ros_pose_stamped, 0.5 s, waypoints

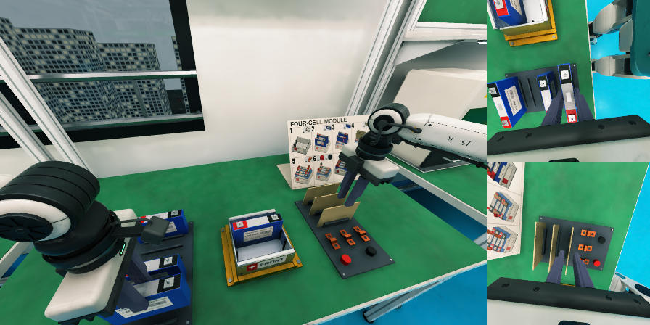R 434 -405 131, 0 0 -100, -100 -3 0, 22. L 303 149 137, -1 0 -100, -100 -2 1, 27. Base. Camera 156 -18 520, 80 -17 -58, -21 -98 0
right_pose: {position: {x: 0.4342, y: -0.4053, z: 0.1313}, orientation: {x: -0.718, y: 0.696, z: -0.001, w: 0.000}}
right_gripper: {position: 0.0221}
left_pose: {position: {x: 0.3034, y: 0.1494, z: 0.1374}, orientation: {x: 0.715, y: -0.699, z: -0.004, w: 0.002}}
left_gripper: {position: 0.0268}
base: {forward: 0.0000, left: 0.0000, turn_left: 0.000}

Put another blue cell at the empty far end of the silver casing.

right_pose: {position: {x: 0.4339, y: -0.4057, z: 0.1305}, orientation: {x: -0.718, y: 0.696, z: -0.001, w: 0.001}}
left_pose: {position: {x: 0.3410, y: -0.0235, z: 0.1834}, orientation: {x: 0.715, y: -0.699, z: 0.000, w: 0.003}}
left_gripper: {position: 0.0000}
